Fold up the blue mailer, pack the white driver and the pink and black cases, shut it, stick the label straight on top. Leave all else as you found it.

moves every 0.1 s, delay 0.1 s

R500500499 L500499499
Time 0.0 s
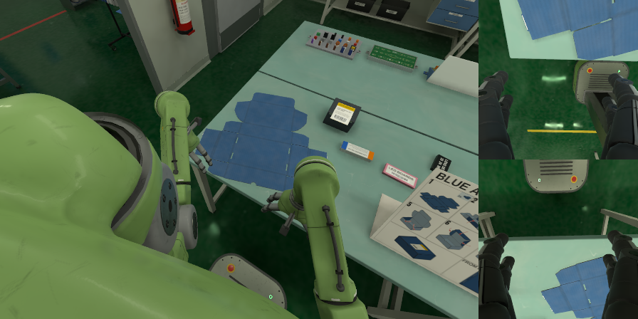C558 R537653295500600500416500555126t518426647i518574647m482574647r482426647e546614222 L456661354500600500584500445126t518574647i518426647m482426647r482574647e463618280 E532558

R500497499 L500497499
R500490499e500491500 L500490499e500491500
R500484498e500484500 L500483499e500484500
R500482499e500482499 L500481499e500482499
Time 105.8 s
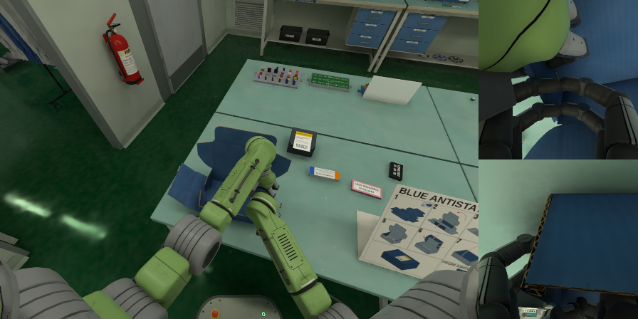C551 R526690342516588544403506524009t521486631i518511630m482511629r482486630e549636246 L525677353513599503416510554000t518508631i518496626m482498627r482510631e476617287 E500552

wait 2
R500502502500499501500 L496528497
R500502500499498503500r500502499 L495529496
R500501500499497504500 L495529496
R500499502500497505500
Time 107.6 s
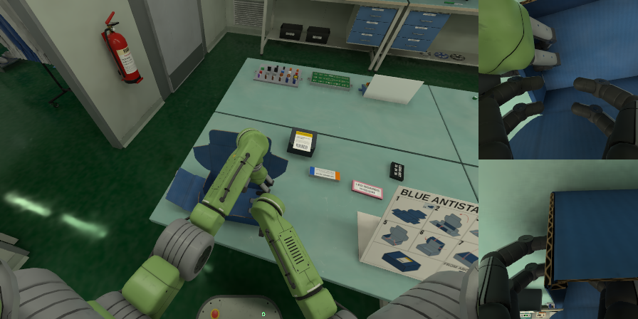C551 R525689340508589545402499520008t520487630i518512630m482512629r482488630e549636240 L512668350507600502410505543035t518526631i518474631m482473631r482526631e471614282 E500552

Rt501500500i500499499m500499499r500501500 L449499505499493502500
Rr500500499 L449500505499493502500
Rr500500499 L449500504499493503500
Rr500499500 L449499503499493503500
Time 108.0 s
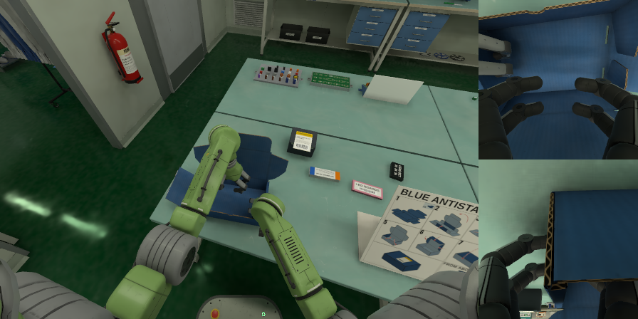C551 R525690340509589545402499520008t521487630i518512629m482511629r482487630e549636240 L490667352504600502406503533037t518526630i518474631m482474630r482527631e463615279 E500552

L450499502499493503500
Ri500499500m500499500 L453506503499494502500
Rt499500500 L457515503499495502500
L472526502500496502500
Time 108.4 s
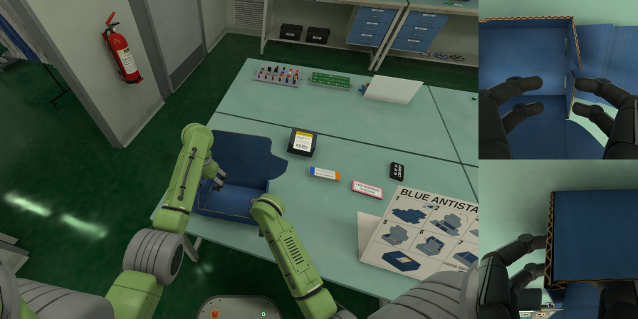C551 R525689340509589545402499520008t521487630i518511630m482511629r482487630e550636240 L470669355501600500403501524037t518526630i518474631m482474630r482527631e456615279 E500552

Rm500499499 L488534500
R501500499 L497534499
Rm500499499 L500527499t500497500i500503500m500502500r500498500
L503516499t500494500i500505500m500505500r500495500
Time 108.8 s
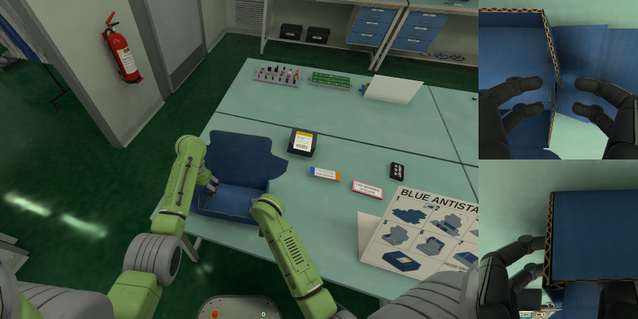C551 R525690340509589545402499520008t520487630i518511630m482511628r482487630e550636240 L464682355500600500402500522036t518526630i518474631m482474630r482527631e454620278 E500552

L504508498i500505500
Rt501500499 L504502498500500500500i500505500m500505500r500495500
Rm500499500 L504501498i500505500m500505500r500495500
Ri500499499 L504500499t500499500i500505500m500505500r500495500
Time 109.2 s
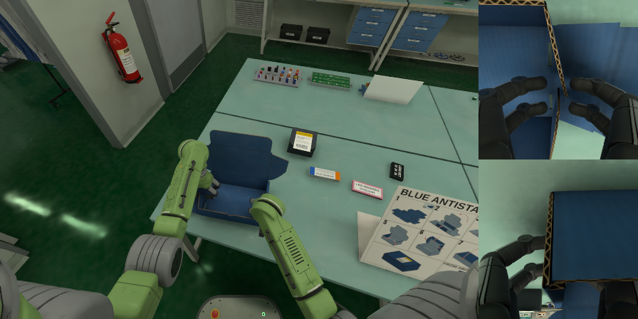C551 R525690340509589545402499520008t521487630i518511630m482511628r482487630e550636240 L465685355500600500402500522025t518520630i518480631m482479630r482521631e454622278 E500552

L503500498t500498500i500505500m500505500r500495500
Rt500500501 L503499498t500497500i500505500m500505500r500495500
L503499498t500496500i500505500m500505500r500495500
Rt500501501 L503499499t500496500i500505500m500505500r500495500
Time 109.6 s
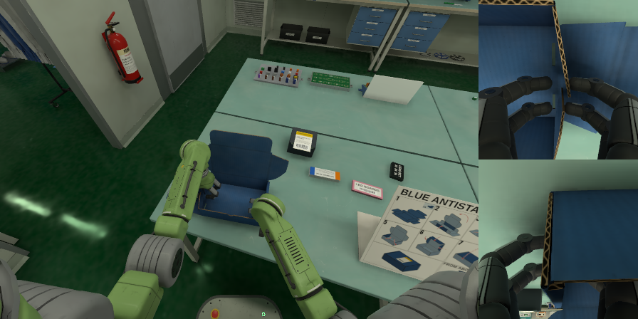C551 R525690340509589545402499520008t521487630i518511629m482511628r482486630e550636240 L467685355500600500402500522017t518518631i518486631m482485630r482515631e455622278 E500552

Rr500501500 L503500499t500496500i500505500m500505500r500495500
Rt500501501 Lt500496500i500505500m500505500r500495500
Lt500495500i500505500m500505500r500495500
Rt499502501i500499500m500499500r500502500 Lt500498500i500505500m500505500r500495500
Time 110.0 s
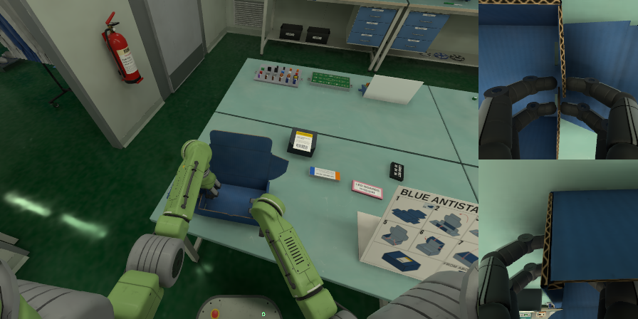C551 R525690340509589545402499520008t521487631i518511629m482511628r482486630e550636240 L468685355500600500402500522006t518513631i518491631m482491630r482510631e455622278 E500552

Lt500498499i500504498m500504498r500496498
Ri500498500r500502500 Lt500490493i500515489m500516489r500484489
Ri500498500m500498499r500502500 L501502499t500483487i500524479m500525478r500474478
L501504499t500481485i500526476m500528474r500471474
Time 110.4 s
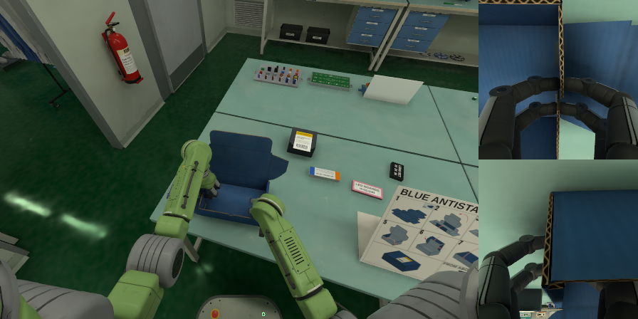C551 R525690340509589545402499520007t520488632i518511630m482511629r482487631e550636240 L468685355500600500402500522000t518510630i518496629m482493630r482508630e455622278 E500552

L500506498
Rr500502499 L499508498i500526477m500528475
Rt499505498i500496498m500497499r500506497 L499508498t501482486
Rt498513491i500484490m500486492r500517489 L499508498
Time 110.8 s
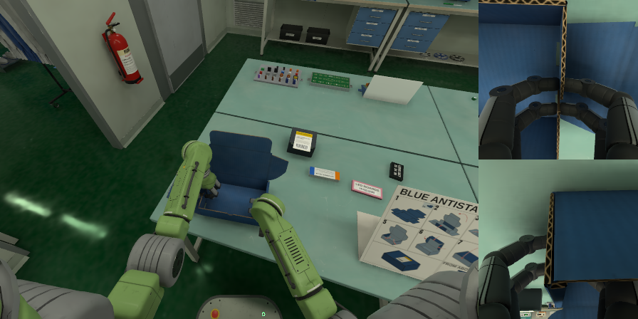C551 R525690340509589545402499520006t520488632i518511630m482511629r482488631e549636241 L468686356500600501402500521000t518510629i518495629m482493629r482508630e455622279 E500552

Rt499520484i500474480m500476482r500526479
Rt499521482i500471476m500472478r500529476
hold
hold
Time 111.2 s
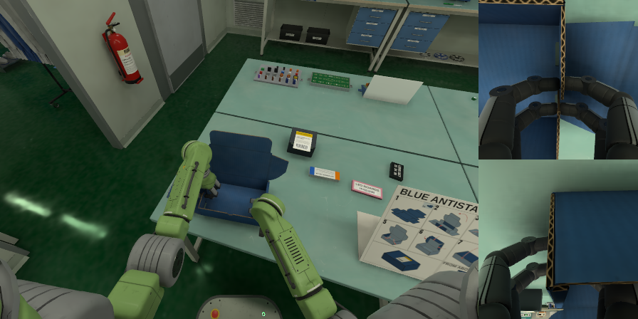C551 R525690340509589545402499520004t518490631i518510629m482510628r482489630e549636241 L468686356500600501402500522000t520510629i518496629m482493629r482508630e455622279 E500552

Rt501521483 Li500525479
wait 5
R499499499
R498498498
R498498498
Ri499471475m499472477r499529476
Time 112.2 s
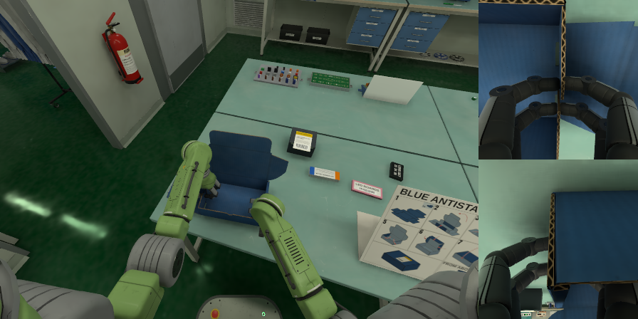C551 R525689340509589545402499520004t518490632i518510630m482510629r482489630e549636241 L468686356500600501402500522000t520510629i518496629m482493629r482508630e455622279 E500552

R499499499
hold
L500500500500500500500
Lt498482487i501525481m501528475r501471474
hold
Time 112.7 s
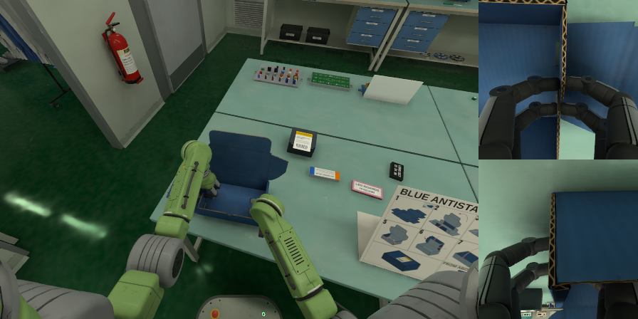C551 R525689339509589545402499521004t518490631i518510630m482510629r482489630e550636240 L468686355500600501402500522000t519510629i518496629m482493630r482508630e455622279 E500552

Rt501520483i499471475m499472476r499529476
Li501525479m501528474r501471473
L500499499500500500500
Rt499520484i499471475m499472476r499529477
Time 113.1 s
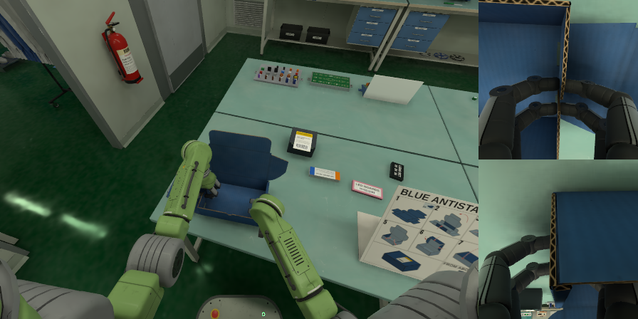C551 R525689339509589545402499521004t520490631i518510630m482510629r482489630e550636240 L468686355500600501402500521000t516510630i518495629m482493630r482508630e455622279 E500552

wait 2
Lt502485489i500522483m500525478r500474478
Lt501493496i500511494m500512492r500487492
Lt500501500i500501500m500501500r500499500
Li500499500m500499500r500501500
Lt499502500i500498500m500498500r500502500
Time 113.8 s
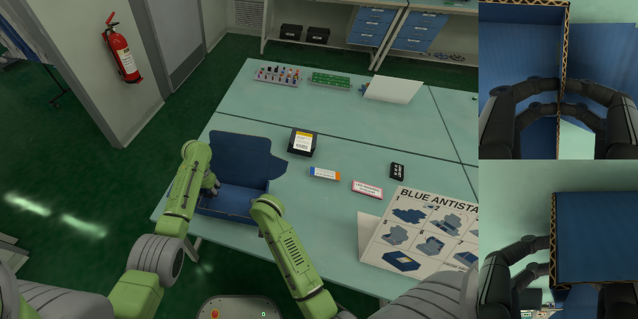C551 R525689339509589545402499521004t520490631i518510630m482510629r482489630e550636240 L468686355500600501402500521000t517511630i518495630m482493630r482508630e455622279 E500552

Ri499471474m499472475r499529476 Lt500502500i500497500m500498500r500502500
Ri499471474m499472475r499529476 Lt500505500i500495500m500495500r500505500
Ri499471474m499472475r499529477 Lt501509500i500488500m500490500r500510500
Lr500508500
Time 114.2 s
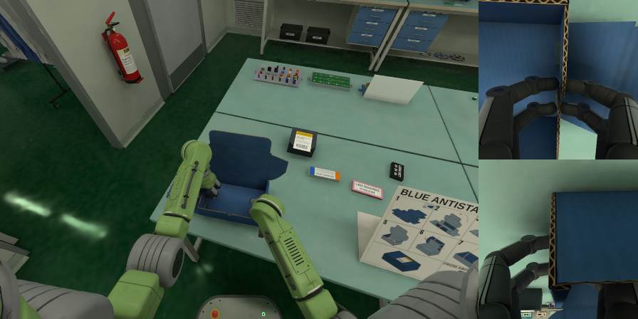C551 R525689339509589545402499521004t520490631i518510630m482510629r482489630e550636240 L468686355500600501402500521006t517514630i518492630m482490630r482511630e455622278 E500552

Lt501504500
Lt501501500i500496501
hold
hold
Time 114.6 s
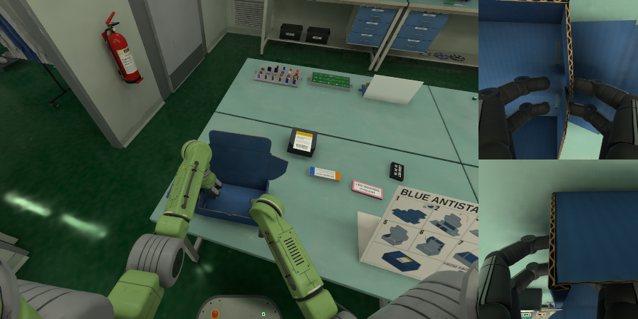C551 R525689339509589545402499520004t520490631i518510630m482510629r482489630e550636240 L468686355500600501402500521024t518521630i518482630m482482630r482519630e455622278 E500552

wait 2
L499488496499500499500t500505500i500495500m500495500r500505500
L499475493499500498500t500511500i500489500m500489500r500511500
L499460493500500498500t500512504i500488500m500487501r500512500
L496452494499500497500t500507502
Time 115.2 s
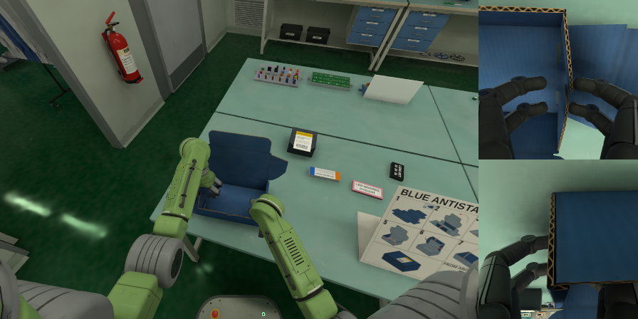C551 R525689339509589545402499520004t520490631i518510630m482510629r482489630e550636239 L468681354502600500402502521034t518527630i518477631m482477630r482523631e455620277 E500552

Rt499520485i499471474m499472474r499529477 L483456499499500496500t500501500
L468469504498500496500
Ri499471474m499472474r499529477 L455484509498500496500t500499498
Ri499471473m499472474r499529477 L448495512499500496500
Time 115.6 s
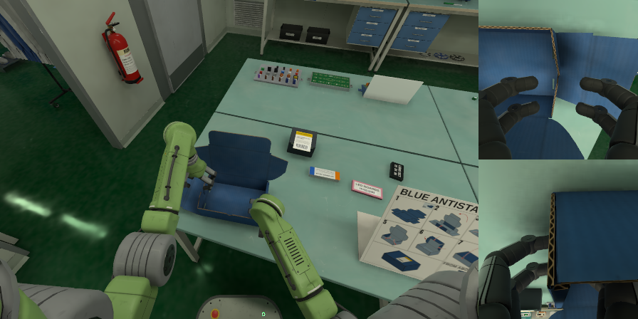C551 R525689339509589545402499520004t520490631i518510630m482510629r482489630e550636240 L459663355507600499403507522048t518532632i518468631m482468631r482532631e450612280 E500552

Ri499471473m499472474r499529477 L446500513499500497500
Ri499471473m499472474r499529477 L446500512499500497500
Ri499471474m499472474r499529478 L446500512500500497500
Ri499471474m499472474r499529478 L448502512500500498500
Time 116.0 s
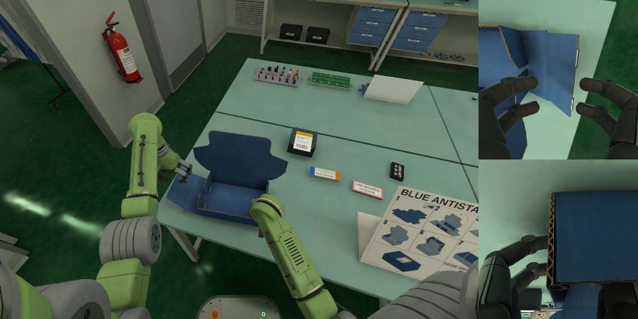C551 R525689339509589545402500520004t520490631i518510630m482510629r482489630e550636239 L439663359513599497403513522048t518532631i518468631m482468631r482532631e443611286 E500552

Ri499471474m499472474r499529478 L453510511500500498500
Rt499520486i499471474m499472474r499529478 L461522509500500497500
Ri499471474m499472474r499529478 L479537504500500498500
Ri499471473m499472473r499529477 L497547500500500498500
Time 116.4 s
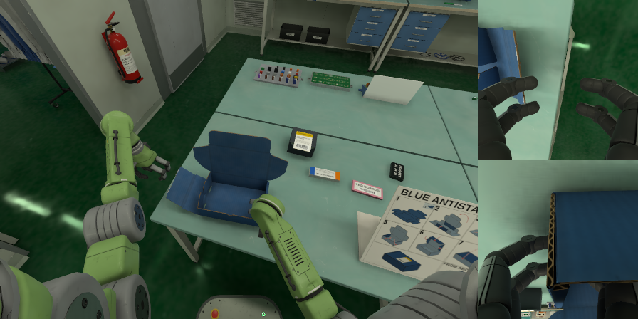C551 R525689339509589545402500520004t520490631i518510630m482510629r482489630e550636240 L419668365518598495404519522048t518532631i518468631m482468631r482532631e433609294 E500552

Ri499471473m499472473r499529477 L514543496501499498500
Ri499471473m499472473r499529477 L525530494501499498500
Ri499471473m499472473r499529477 L535505492500500498500
Ri499471473m499472473r499529477 L542482491500500497500
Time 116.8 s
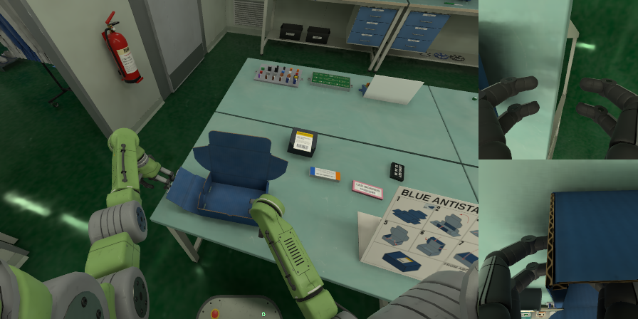C551 R525689339509589545402500520004t520490632i518510630m482510629r482489630e550636239 L423685364522597495405523521048t518532631i518468631m482468631r482532631e433616294 E500552

Ri499471473m499472473r499529477 L546473489500500496500e518501486
Ri499471473m499472473r499529477 L547474489499500495500
Ri499471473m499472473r499529477 L544479490498500494500
Ri499471473m499472473r499529477 L538484492498500493500m500500499
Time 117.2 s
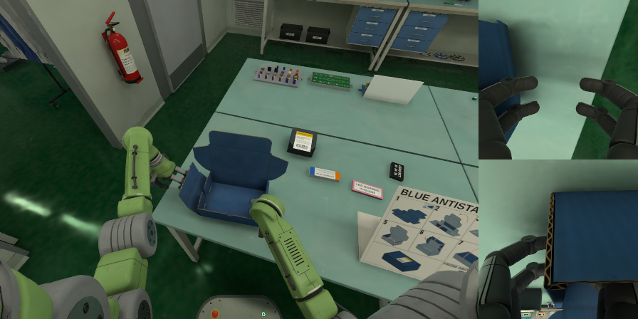C551 R525689339509589545402500520004t520490632i518510630m482510629r482489630e550636240 L441677360527596495406527521048t518532630i518468631m482468631r482532631e440616288 E500552

Ri499471473m499472473r499529477 L532487493498500493500
Ri499471473m499472473r499529477 L526489494498501494500
Ri499471473m499472473r499529477 L515493496499501496500
Ri499471473m499472473r499529478 L506497498
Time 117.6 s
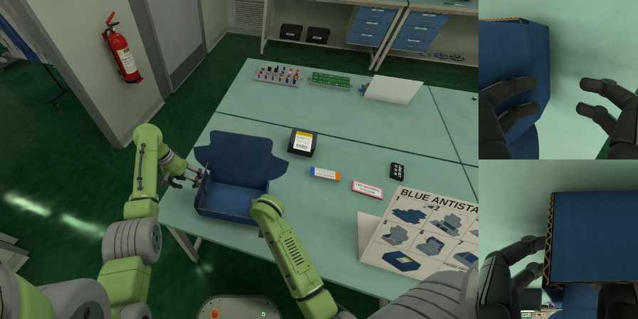C551 R525689339509589545402499520004t520490632i518510630m482510629r482489630e550636240 L454671357535593492409536520048t518532630i518468631m482468630r482532631e444614285 E500552

Ri499471473m499472473r499529478
Ri499471473m499472473r499529478 Lm500499501
Ri499471473m499472473r499529478 L502499498500500499500
Ri499471473m499472473r499529478 L512500495499499495500
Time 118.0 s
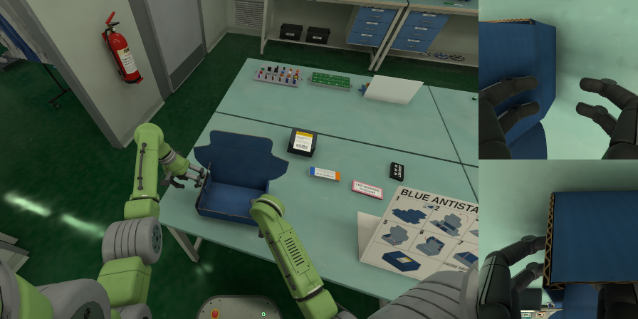C551 R525689339509589545402499520004t520490632i518510630m482510629r482489630e550636239 L456670357537593492410538520048t518532630i518468631m482468631r482532631e444614285 E500552

Ri499471473m499472473r499529478 L523502492498499491500
Ri499471473m499472473r498529478 L528506492498500491500
Ri499471473m499472473r498529478 L527509493499500493500
Ri499471473m499472473r498529478 L521511495499500496500
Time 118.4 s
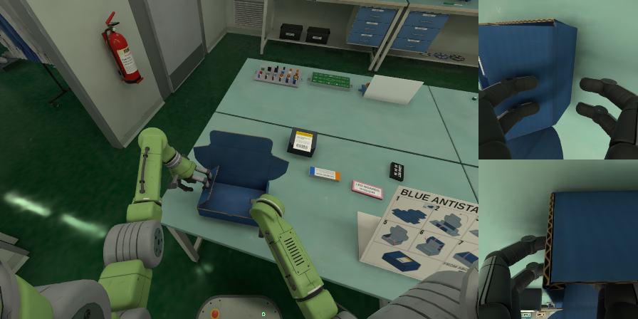C551 R525689339509589545402500520004t520490632i518510630m482510629r482489630e550636240 L465672354546588490414548519048t518532630i518469630m482469630r482532631e445615284 E500552

Ri499471473m499472473r498529478 L515511496
Ri499471473m499472473r498529478 L509510497501500503500i500498501m500497501
Rt499519486i499471473m499472473r498529478 L505510497502500508500
Ri499471473m499472473r498529478 L502508498502500510500i500498501
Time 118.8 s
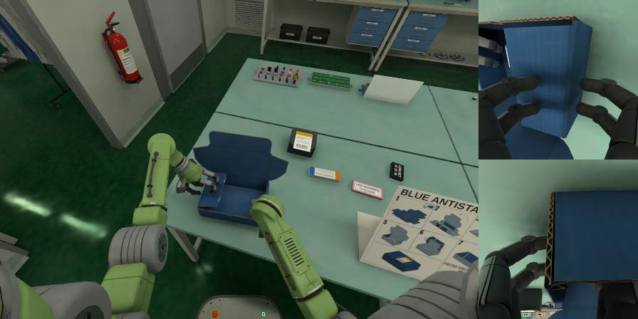C551 R525689339509589545402500520004t520490632i518510630m482510629r482489630e550636239 L471676353546588490414547519047t518532630i518469630m482469630r482532631e447617282 E500552

Ri499471473m499472472r498529478 L501507498502500510500t500497500i500501501m500501501r500498500
Ri499471473m499472472r498529478 L500506497505500510500t500498500i500503500m500504499r500496499
Ri499471473m499472472r498529478 L500505496508499510500t500494499i500511497m500512497r500489497
Ri499471473m499472472r498529478 L499504494511499510500t500487496i500520493m500521492r500480492
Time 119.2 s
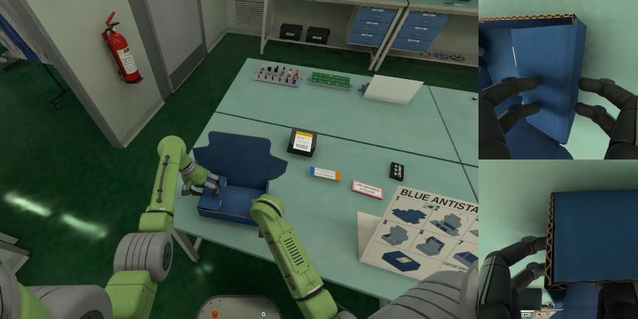C551 R525689339509589545402500520004t519490632i518510630m482510629r482489630e550636239 L471679353533594495408534520044t518530630i518470630m482470630r482529630e449619279 E500552

Ri498471473m499472472r498529478 L498504493514499510500t500491497i500514496m500513496r500488496
Ri498471473m499472472r498529478 L498504492515499510500t500496499i500506499m500504500r500493498
R499499499500500501500i498471473m499472473r498529478 L498505492515498510500i500501501m500497502r500496499
R499499500i498471473m498472472r498529478 L497507493514497512500t500501501i500499502m500496502r500497499
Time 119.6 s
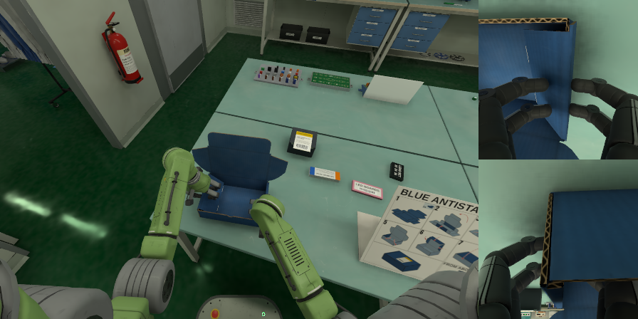C551 R525689339509589545402500520004t519490632i518509630m482510629r482489630e550636240 L470680351520597514404516523024t518521628i518481626m482484626r482521628e451625267 E500552

Rt500520486i498471473m498472472r498528478 L496510495513497513500r500499500
Ri498471473m498471472r498528478 L497513496511497510500i500501500m500501500
Ri498471473m498471472r498528478 L499515498510498506500t500498499i500502499m500503499r500501500
Ri498471473m498471472r498528478 L500515498510499503500
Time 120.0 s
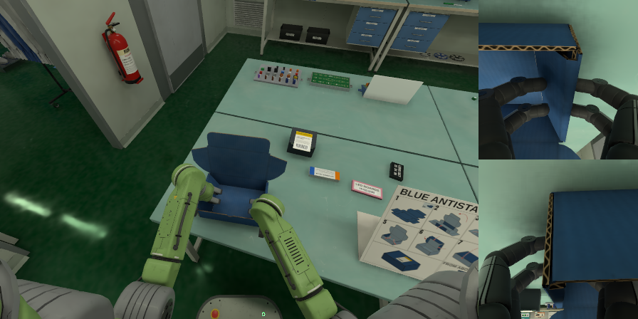C551 R525689339508589545402500519004t519490632i518510630m482510629r482489630e550636240 L468684350505595531402499520027t518522629i518479627m482482627r482521628e451629256 E500552

Ri498471473m498472472r498529478 L500514498510499502500t500497502i500496503m500499503r500502502
Ri498471473m498472472r498529478 L500509498509499501500t500500503i500496504m500501504r500502503
Ri498471473m498472472r498529478 L499503499508500498500t500501502r500502502
Ri498471473m498472472r498529478 L497500499504502495500t500499500m500499501r500500501
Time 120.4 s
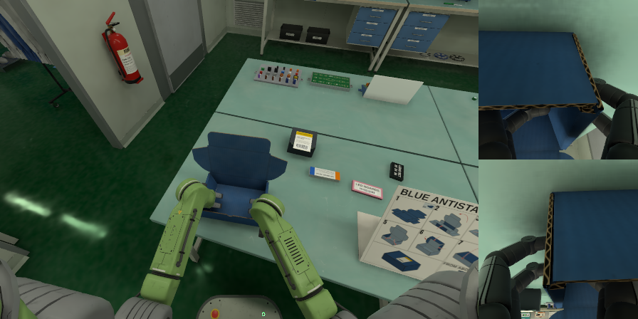C551 R525689339509589545402500520004t519490632i518510630m482510629r482489630e550636240 L469689350503590543402495518029t518521631i518476630m482482630r482523630e450632249 E500552

Ri498471473m498472472r498529479 L496500499501504493500t500490495i500513494m500512493r500487494
Ri498471473m498471472r498528479 L497500500499504492500t500482490i500525486m500524484r500475485
Ri498471473m498471472r498528479 L497500500499504492500t500480487i500531479m500530477r500471479
Ri498471473m498472472r498529478 L497499500499503495500t500482489i500528481m500528479r500475483
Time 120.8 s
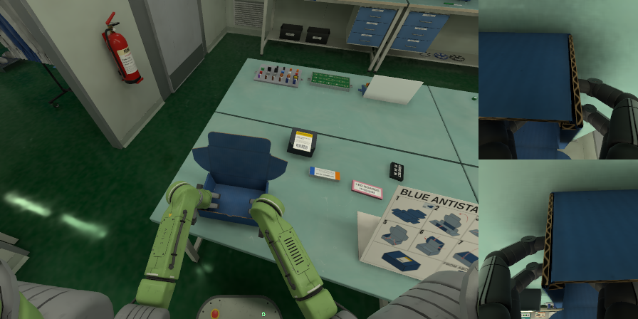C551 R525689339509589545402500520004t519490632i518509630m482510629r482489631e550636240 L468689350514589543403505523016t518515628i518483628m482486628r482516627e450633246 E500552

Ri498472473m498472472r498529478 Lt501485493i500518490m500522486r500479489
Ri498471473m498472472r498529478 L500499499
Ri498471473m498472472r498529478 Li500519488
Ri498471473m498472472r498529478 Lt499485490i500519485m500523482r500478485
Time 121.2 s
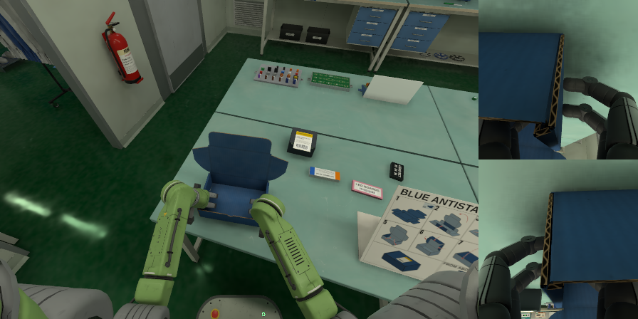C551 R525689339509589545402500520004t519490632i518509630m482510629r482489631e550636240 L467689351517589542403507525005t519511628i518490626m482491628r482512627e450633247 E500552

Ri498471473m498472472r498529478
Rt500515490i498476481m498477480r498523485 Li500520483
Rt500505497i499491495m499491495r499509496
Rt500499500i500500501m500500501r500501500
Rt500499500i500501500m500501500r500499500
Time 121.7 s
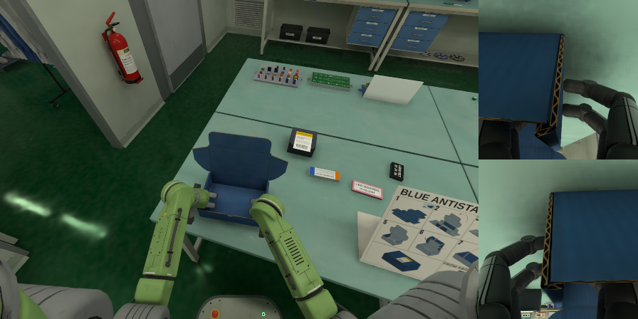C551 R525689339509589545402499520005t520488632i518509630m482509629r482488631e550636240 L467689351517589542403507524006t517512628i518490626m482491628r482512627e450633247 E500552

R500499499t500498500i500502500m500502500r500498500
Rt500498499i500503499m500503499r500498499 Li500520482r500479486
Rt499495499i500506500m500506500r500495499
Rt499493499i500508500m500508501r500493499
Rt499495499m500505502r500495500
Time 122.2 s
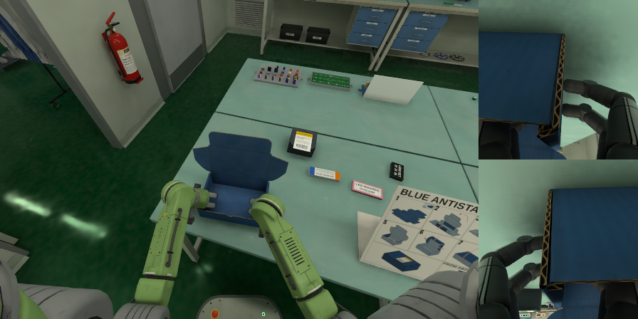C551 R525689339508589545402499520012t519485632i518513630m482513629r482485631e550636240 L467689351517589542403507524006t517512629i518490626m482491628r482512628e450633247 E500552

Rt500499499m500503501r500498500 Lt502484489i500520481m500523483
hold
hold
hold
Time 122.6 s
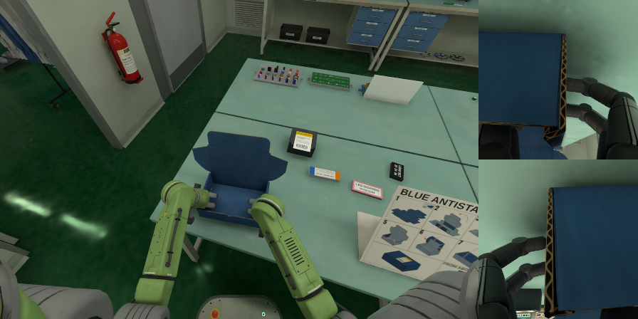C551 R525689339508589545402499520023t519481631i518519630m482518630r482481630e550636240 L467689351518589542403507525005t519512629i518490626m482491628r482512628e450633247 E500552

L500499499
hold
Lt498485489i500521480m500522484
R501499498
hold
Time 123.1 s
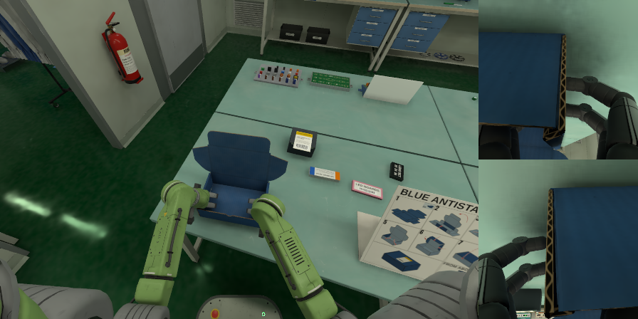C551 R525689339508589545402499520022t519481631i518519630m482519630r482481630e550636240 L467689351517589542403507525005t518512629i518490626m482491628r482512628e450633247 E500552

hold
hold
R500484500498498501500
R500468501495495501500 Lt502484489i500521479r500479487
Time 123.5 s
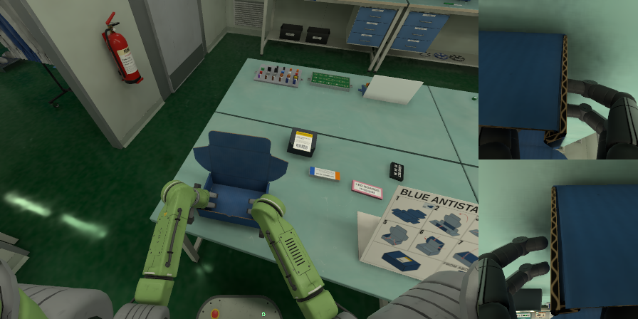C551 R525689339508589545402499520022t519481631i518519630m482519630r482481630e550636240 L467689351518589542403507525006t517512629i518490625m482491628r482512628e450633247 E500552

R498456503492493501500
R494454505490491502500t500504500i500498501m500497500r500503500
R481462511490490502500t500506500i500496501m500495500r500505500
R466475517489490502500i500495500r500505500
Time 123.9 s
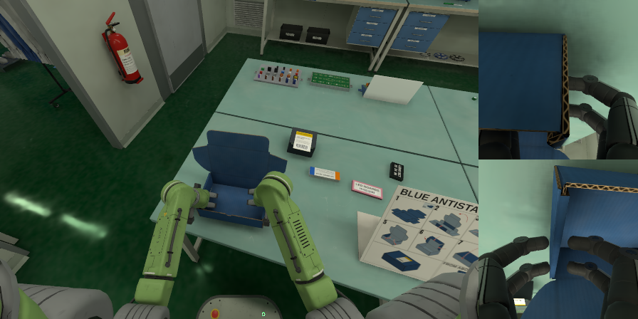C551 R522670341501594533400498507020t519482632i518518631m482517630r482483631e546630250 L467689351517589543403507525006t520512629i518490625m482492628r482513628e450633247 E500552

R455485520489491503500t500500499i500495500m500495500r500505500 Lt498484489i500521478m500521485r500478486
R448491522490491504500t499506496i500495500m500495500r500505500 Lt498484487i500518487m500521480r500475481
R444495522491491504500t499501496i500495500m500495500r500505500
R441496522492492505500t499512496i500495500m500495500r500505500 Lt500481485i500516490m500517483r500470479
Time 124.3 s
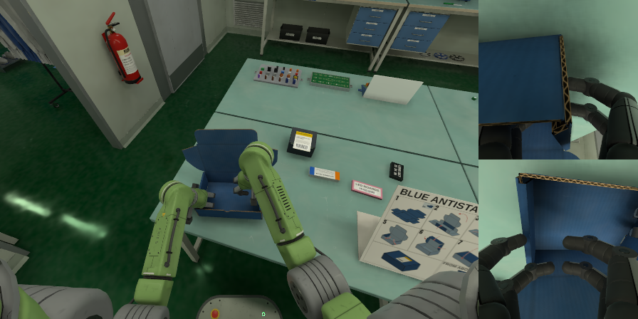C551 R506665350498598518400499495056t519440638i518512631m482511631r482489631e537622270 L465689351516589543403507523007t518515631i518492624m482498626r482521630e450633247 E500552

R439499521492492507500i500495500m500495500r500505500
R437503518493492509500t499535497i500495500m500495500r500505500 Lt501480483i500516488m500514487r500466477
R443511514495494507500t499510507i500499499m500499499r500501499 L510500498500502502500
R459512510t500501510i500488494m500488494r500512494 L501500498501498505500t501481485i500515489m500522483r500476483
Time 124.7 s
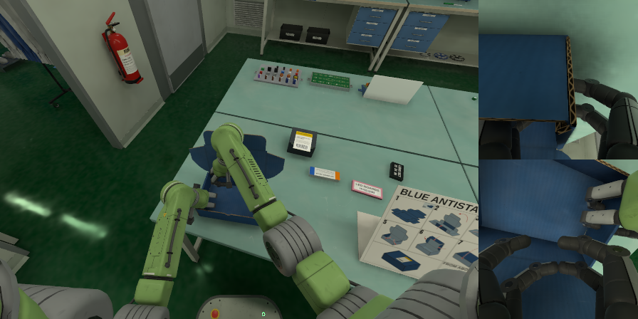C551 R486666357492599507401493486029t519462636i518507631m482507631r482493631e528615283 L467689351517589543403507523005t518514631i518493625m482493625r482515629e450633247 E500552

R469513505t500496506i500498500m500497500r500503500 L500501496501497506500
R477512502t500505499 L501501495501497506500
R487507501t500481501i500503503
Rt500483501i500501501m500498499 L500501498500499502500i500516488m500523481r500476482
